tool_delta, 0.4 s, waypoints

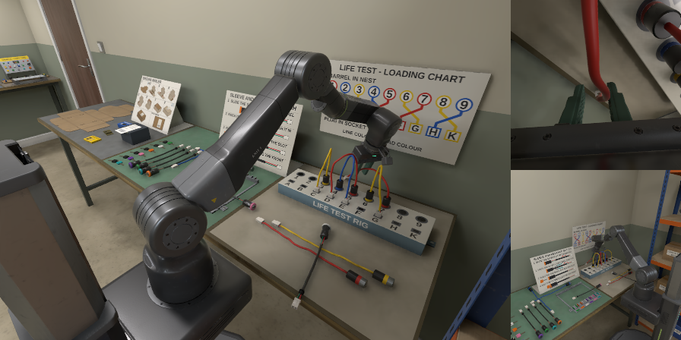R 380 520 860, -7 95 30, -97 0 -24, 28. Base. Camera 605, -1 51 86, 100 2 0

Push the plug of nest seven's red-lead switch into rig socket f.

R503526510500500500500 B500500500
